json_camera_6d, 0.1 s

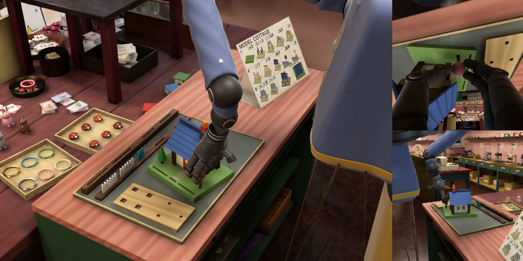R 18 133 1590, -23 67 71, -70 39 -60, 22, tips 0 -23 176, 15 22 178, -15 22 178. Camera 1107, 0 -82 -57
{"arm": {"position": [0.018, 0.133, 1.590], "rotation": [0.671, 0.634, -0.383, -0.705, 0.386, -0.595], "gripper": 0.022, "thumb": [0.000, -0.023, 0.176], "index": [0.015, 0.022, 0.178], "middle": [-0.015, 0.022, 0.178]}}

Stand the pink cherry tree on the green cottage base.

{"arm": {"position": [0.018, 0.137, 1.593], "rotation": [0.672, 0.633, -0.385, -0.704, 0.385, -0.597], "gripper": 0.008, "thumb": [0.000, -0.012, 0.173], "index": [0.015, 0.013, 0.175], "middle": [-0.015, 0.014, 0.175]}}
